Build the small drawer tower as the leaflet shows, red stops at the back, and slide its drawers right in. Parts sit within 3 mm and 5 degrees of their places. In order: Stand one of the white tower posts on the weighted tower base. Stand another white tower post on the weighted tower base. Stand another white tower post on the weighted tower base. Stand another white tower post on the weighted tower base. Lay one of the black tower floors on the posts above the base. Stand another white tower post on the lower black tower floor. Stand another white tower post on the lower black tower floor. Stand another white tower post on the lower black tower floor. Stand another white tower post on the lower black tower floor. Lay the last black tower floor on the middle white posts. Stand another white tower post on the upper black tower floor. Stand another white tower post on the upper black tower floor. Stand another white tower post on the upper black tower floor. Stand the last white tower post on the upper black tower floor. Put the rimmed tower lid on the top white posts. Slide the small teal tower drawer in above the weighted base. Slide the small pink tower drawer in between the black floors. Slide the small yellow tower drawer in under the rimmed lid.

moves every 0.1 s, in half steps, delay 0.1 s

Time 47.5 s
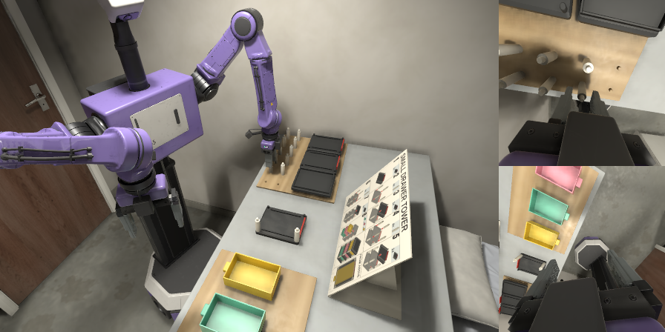C538 R434626358500600500403500476094e351571367 L505692497500600500463500407036e490556510

hold
hold
L500502500500500500464
hold
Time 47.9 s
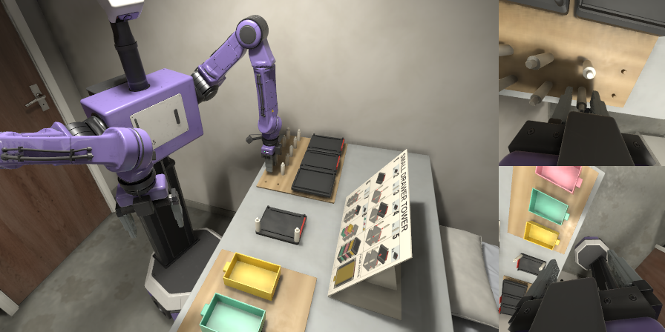C538 R434626358500600500403500476094e351571367 L505697497500600500463500407036e493560506

hold
hold
L499502501
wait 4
L500476500
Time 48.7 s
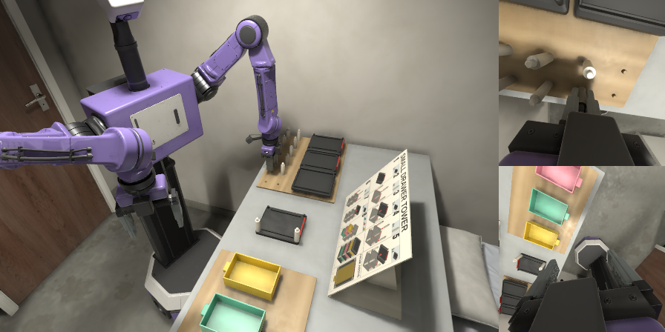C538 R434626358500600500403500476094e351571367 L505697497500600500463500407016e493560506

L500454492
L502438460
L502440422
L501456388
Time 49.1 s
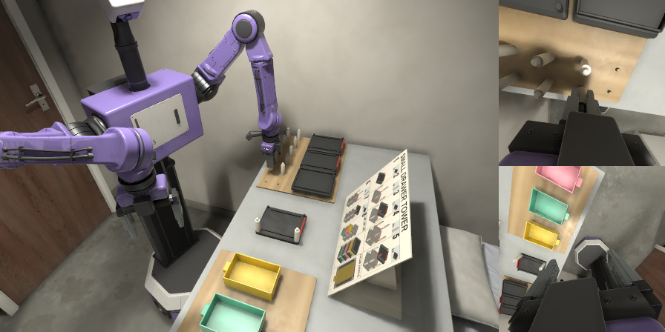C538 R434626358500600500403500476094e351571367 L506692495500600500463500407016e490556509

L501472364e484500455
L495484355e490512441
L491490351
L483492353
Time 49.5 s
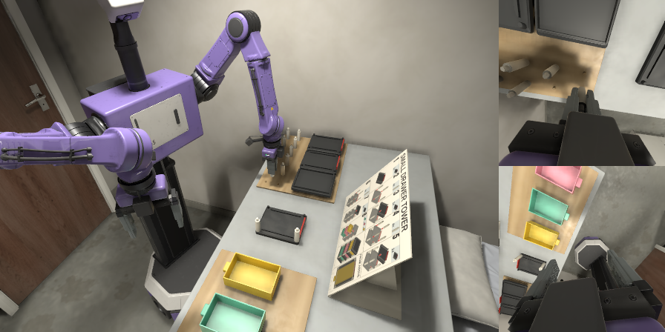C538 R434626358500600500403500476094e351571367 L506687476500600501463501407016e487554503

L476492354497500500500
L468496356
L467506363
L471524391
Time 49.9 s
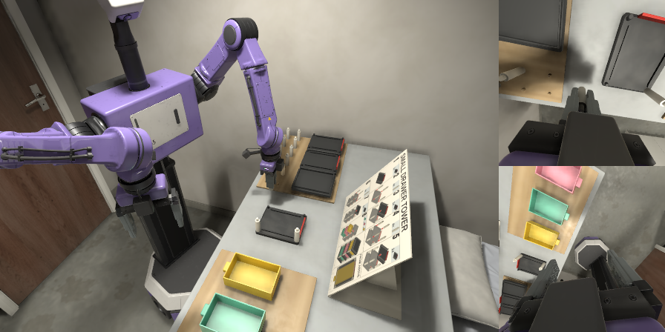C538 R434626358500600500403500476094e351571367 L503686454501600500463501407016e484557492

L479540424
L488538460
L494526481
hold
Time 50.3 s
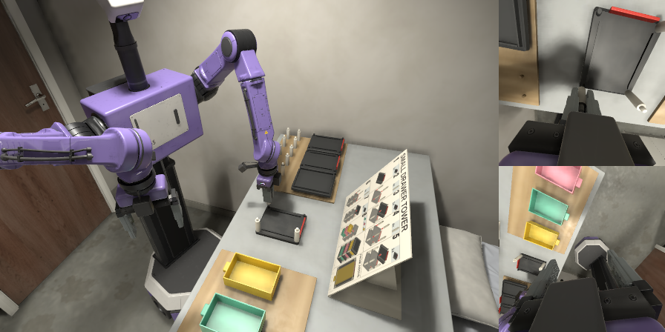C538 R434626358500600500403500476094e351571367 L500691442500600500463500407016e483563482

hold
hold
hold
hold
L501502501
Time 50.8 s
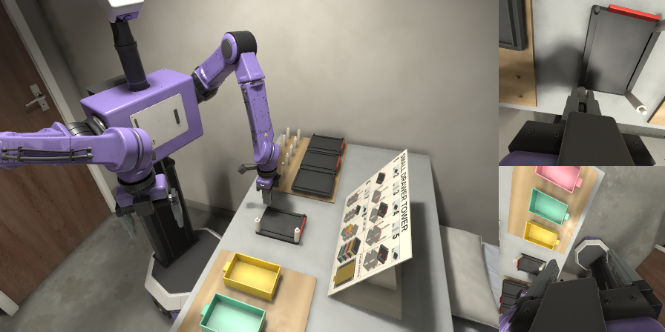C538 R434626358500600500403500476094e351571367 L500692441500600500463500407016e483564481

L501504501
L500508500
L500510500
L500512500
L500514500
